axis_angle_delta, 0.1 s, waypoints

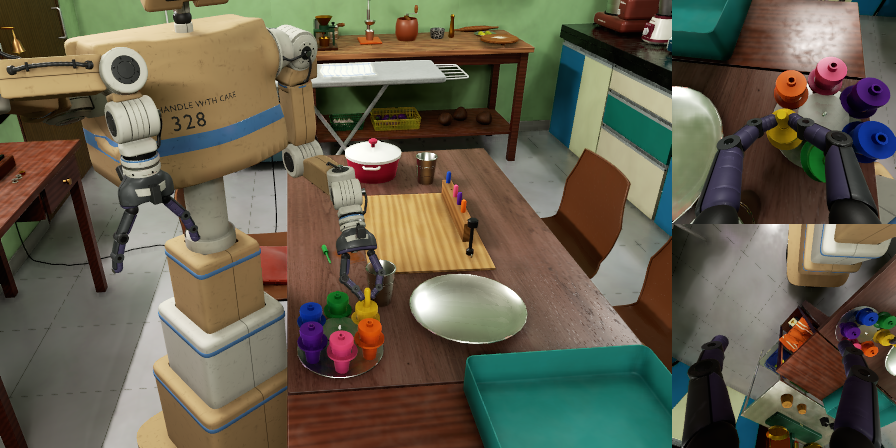R 309 -269 361, 0 0 -100, 0 100 0, 126, tips 0 -74 146, 0 74 147. L 419 137 121, 60 -33 -72, -48 -88 0, 9, tips 0 11 146, 0 -14 146. Base. Camera 1178 -628 882, -65 59 -48, 68 74 -2

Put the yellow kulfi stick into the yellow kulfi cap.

right position: 0.0 0.0 0.0; rotation: -0.58 -0.81 -0.05 0.1
left position: 0.0 0.0 0.0; gripper: 1.8; thumb: 0.0 0.5 0.0; index: 0.0 -0.6 0.0
base: 0.1 0.0 0.0
